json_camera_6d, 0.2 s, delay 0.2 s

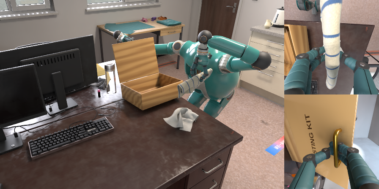R -64 -342 1559, 55 55 -63, 9 -79 -61, 0, tips 0 1 140, 12 2 146, -12 3 144. L 322 -95 1240, -2 86 51, 55 43 -71, 23, tips 0 22 145, 12 -19 147, -12 -16 147. Base. Camera 810, 1 -86 -51
{"right": {"position": [-0.064, -0.342, 1.559], "rotation": [0.829, -0.282, 0.483, 0.088, -0.787, -0.611], "gripper": 0.000, "thumb": [0.000, 0.001, 0.140], "index": [0.012, 0.002, 0.146], "middle": [-0.012, 0.003, 0.144]}, "left": {"position": [0.322, -0.095, 1.240], "rotation": [0.832, -0.269, 0.485, 0.555, 0.431, -0.712], "gripper": 0.023, "thumb": [0.000, 0.022, 0.145], "index": [0.012, -0.019, 0.147], "middle": [-0.012, -0.016, 0.147]}, "base": [0.000, 0.000, 0.000]}

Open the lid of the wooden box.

{"right": {"position": [-0.063, -0.340, 1.556], "rotation": [0.829, -0.282, 0.483, 0.089, -0.786, -0.612], "gripper": 0.000, "thumb": [0.000, -0.007, 0.144], "index": [0.012, 0.004, 0.146], "middle": [-0.012, 0.006, 0.146]}, "left": {"position": [0.321, -0.095, 1.240], "rotation": [0.832, -0.269, 0.486, 0.555, 0.430, -0.712], "gripper": 0.008, "thumb": [0.000, 0.001, 0.137], "index": [0.012, -0.002, 0.140], "middle": [-0.012, 0.000, 0.140]}, "base": [0.000, 0.000, 0.000]}
